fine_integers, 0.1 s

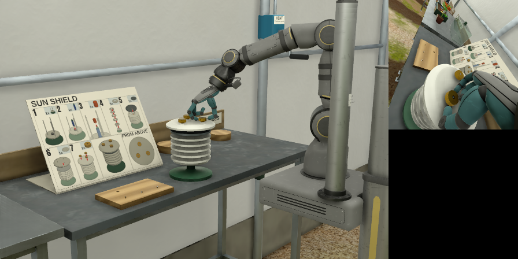R 397 194 1024, -1 -1 -100, 59 81 -1, 20, tips 13 17 90, 14 61 91, 6 37 62. Base. Camera -687 1350 1355, 68 -70 -22, -72 -70 0
39695,19386,102385,-9701,-29812,211,1969,1325,1668,9033,1377,6113,9112,559,3683,6178,0,0,0

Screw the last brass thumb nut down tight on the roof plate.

39787,19599,102459,-1108,-31341,58,1253,1425,2154,9032,1476,5626,9112,560,3684,6115,5,-10,0
